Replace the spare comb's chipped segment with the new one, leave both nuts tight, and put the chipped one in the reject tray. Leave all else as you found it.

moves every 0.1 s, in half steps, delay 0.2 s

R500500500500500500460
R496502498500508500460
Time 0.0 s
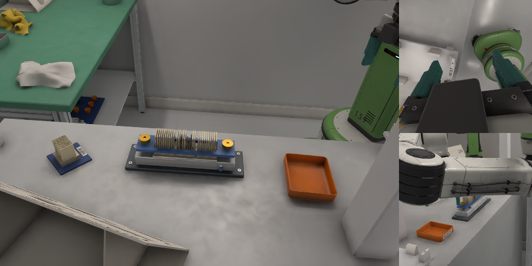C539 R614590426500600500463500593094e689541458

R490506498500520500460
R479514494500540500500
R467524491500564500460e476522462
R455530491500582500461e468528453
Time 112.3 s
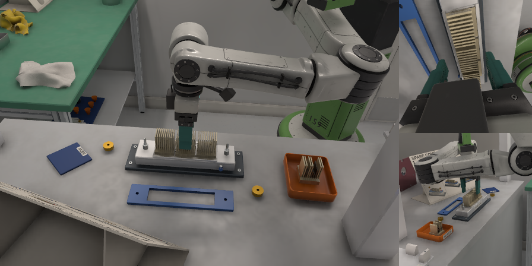C539 R496621398499600500505500600070e579571392

R504524418
R505546422
R506564432
R505568444e495526504
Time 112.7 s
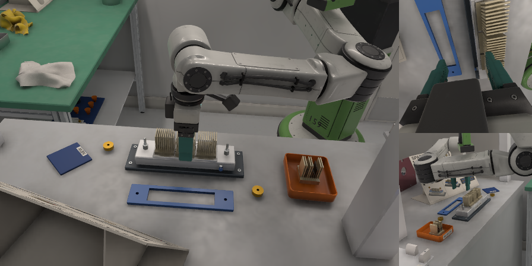C539 R497623380500600500505500600070e579572392

R503554461
R503534476
R502516490
hold
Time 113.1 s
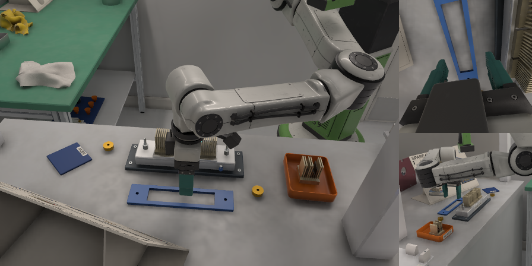C539 R498634371500600500505500600070e578577393

R500500500
hold
hold
R500512500
R500526500
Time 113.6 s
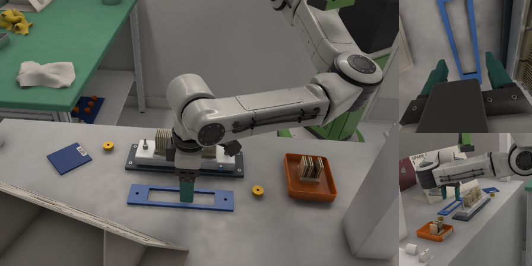C539 R498635371500600500505500600070e578577393

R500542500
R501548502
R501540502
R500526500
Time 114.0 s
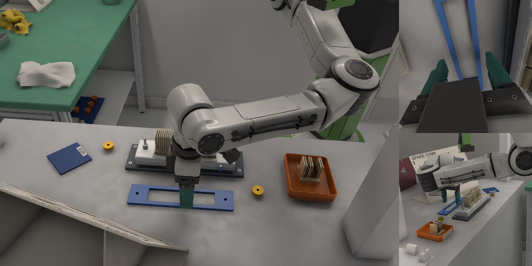C539 R498644371500600500505500600070e578581394

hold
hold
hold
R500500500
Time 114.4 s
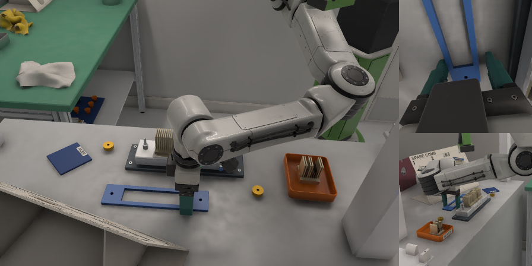C539 R498646371500600500505500600070e577583395

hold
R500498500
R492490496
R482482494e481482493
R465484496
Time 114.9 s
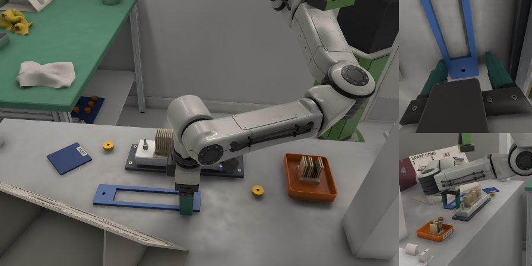C539 R498645370500600500505500600070e577583395

R449490499
R442500502
R449504501
R467512501
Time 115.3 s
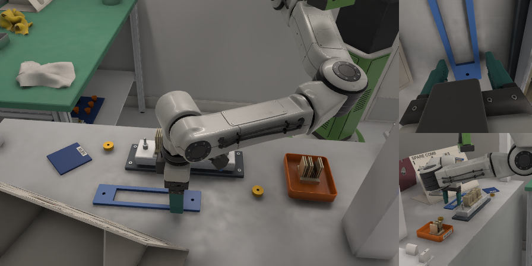C539 R488644370500600500505500600070e568581393

R483516501
hold
R498504501500500500500
hold
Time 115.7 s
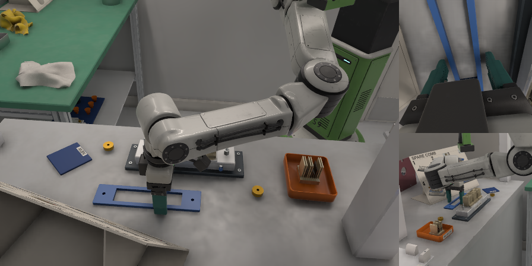C539 R484646370500600500505500600070e563582394

hold
R500498500
R500498500500500500460
R500498500500500500460
R500500500500500500460
hold
R500500500500500500460
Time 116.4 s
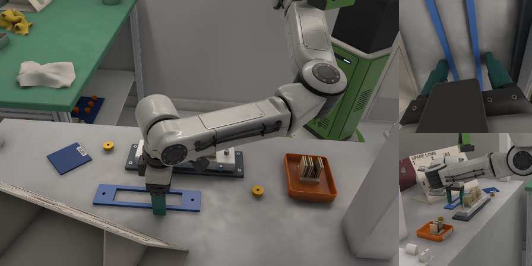C539 R484646370500600500505500600063e563582394

R500498500500500500460
R501498502500500500490
R501498502500500500490
R500492500500500500490
R500478500
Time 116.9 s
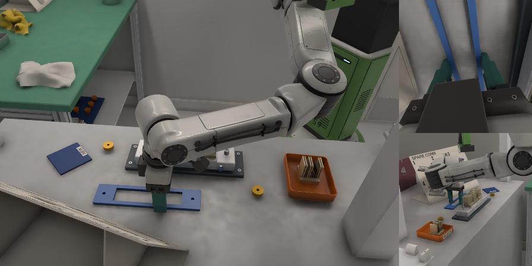C539 R484646370500600500505500600055e563582394

R502456506
R511432519e519464492
R521416534e532458491
R530412548e542460494
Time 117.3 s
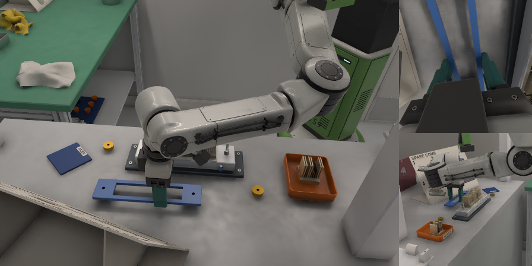C539 R485638372500600500505500600055e565578393

R536418561e544468497
R541426573e544474499
R541438580e541488502
R540454584e535502504
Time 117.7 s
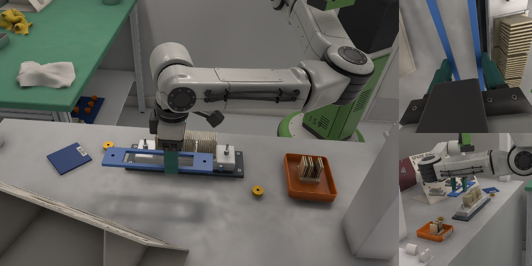C539 R493620386500600499505501600055e574571392

R535474575e529498504
R526498556e524496503
R516516534e515502503
R506526516
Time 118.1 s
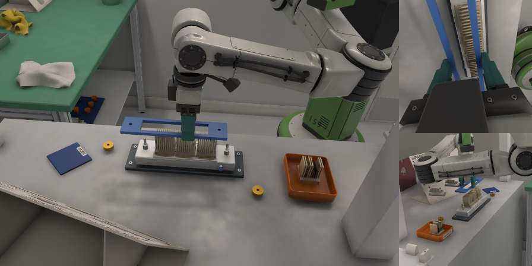C539 R499615399500600499505501600055e580570392

R502522506
R500512503
hold
hold
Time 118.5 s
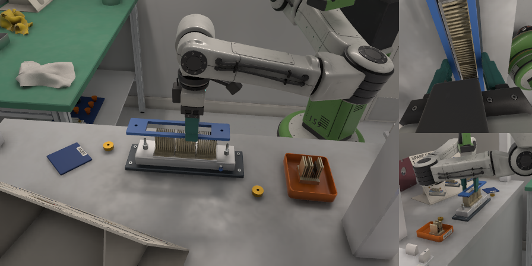C539 R500620401500600500505500600055e581572393

hold
R500510500
R500524500
R500530500
R500526500
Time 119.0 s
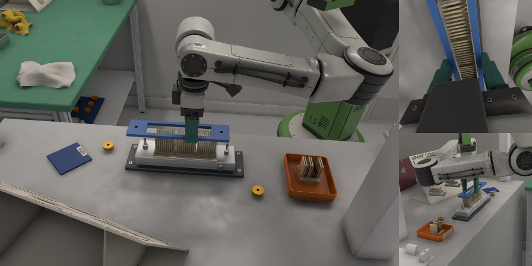C539 R500622401500600500505500600056e581574393

R500524500
hold
hold
R502530499
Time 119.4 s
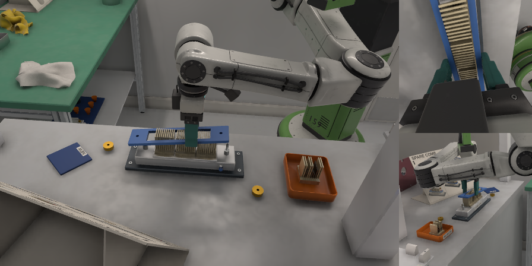C539 R500624401501600500505500600055e581575393

R502540499
R502554499
R502560499
R502560499
R503560500
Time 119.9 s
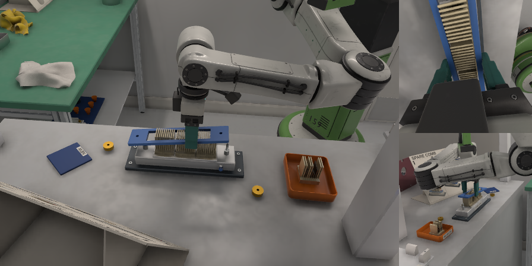C539 R500627401499600500505500600056e582578394

R499500498500500500500
hold
hold
hold
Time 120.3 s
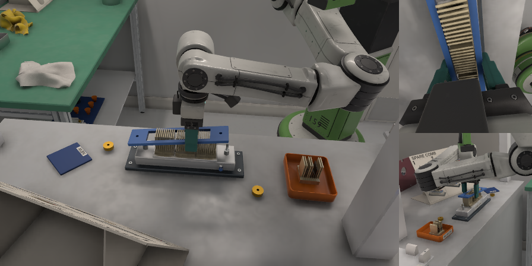C539 R499627400499600500505500600055e581578394

hold
R500502500500500500515
hold
hold
hold
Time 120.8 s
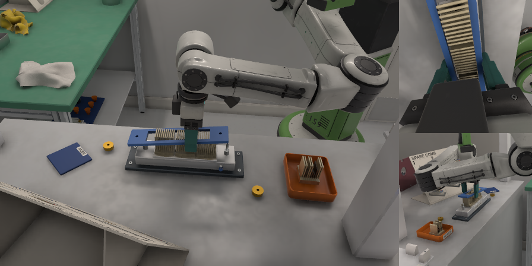C539 R499628400500600500505500600058e581578394

hold
hold
hold
R493494501500500494500
R486488502500500487500
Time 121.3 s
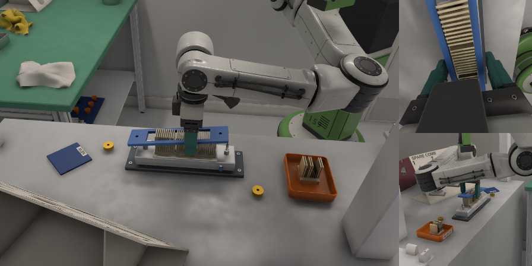C539 R499628400500600500505500600070e581578394

R479484502499500483500e443458485
R479484502497500481500e442454487
R486488502498500486500e457470492
Re482490497
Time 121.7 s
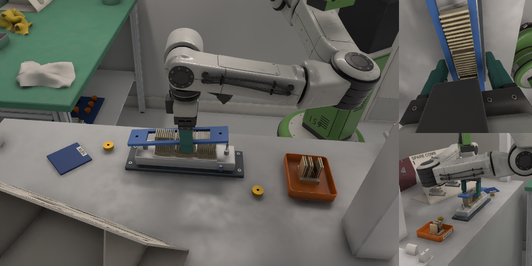C539 R496625401510599499505500600070e571571392

hold
hold
hold
hold
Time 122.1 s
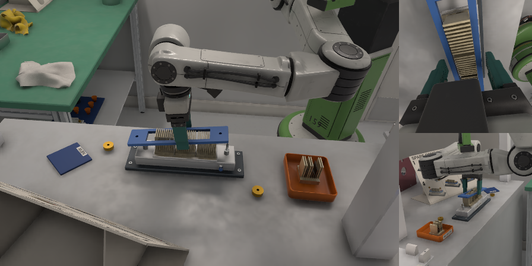C539 R495625401513599499505500600070e569570391

hold
hold
R500502500
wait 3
R500498500500500500460
R500498500500500500460
R500500500500500500460
hold
hold
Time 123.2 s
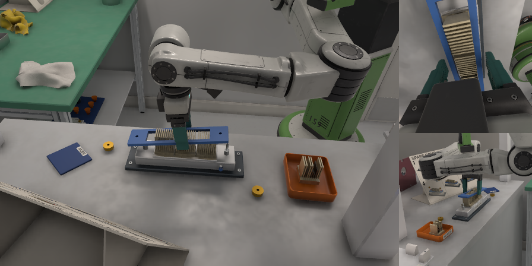C539 R495625401513599499505500600070e569570391

R501498502500500500460
R501498502500500500460
R500500500500500500490
R500496500500500503490
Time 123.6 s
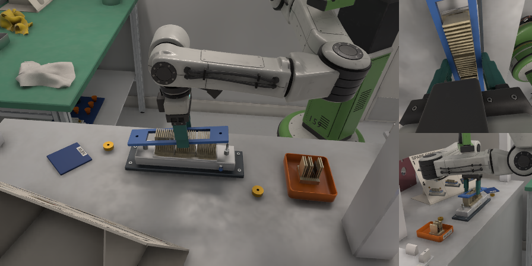C539 R495625401513599499505500600055e569570391

R500490500500500506490
R504486502501500507500
R511486501501500510500
R518488500500500513500
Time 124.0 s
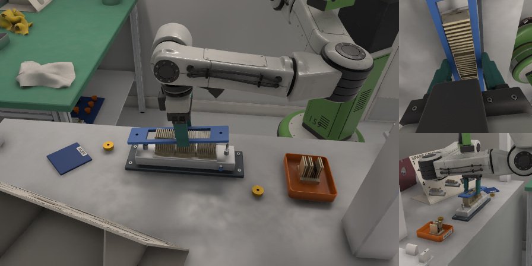C539 R495623401510599499505500600055e571570391

R521488500502500514500
R518490500500500513500
R511494501
hold
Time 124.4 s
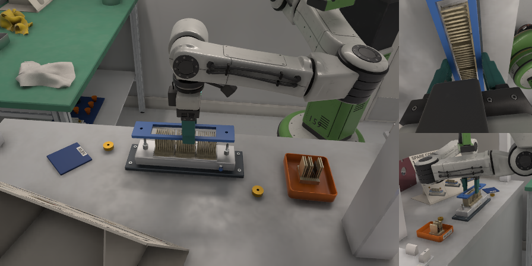C539 R499621401501600500505500600055e580572393

hold
R500498500
hold
R500508500
R502518499
R502526499501500502500
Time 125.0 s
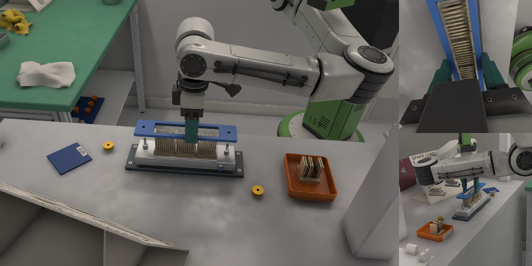C539 R500621401500600500505500600055e581572393

R500526500
R500518500
hold
hold
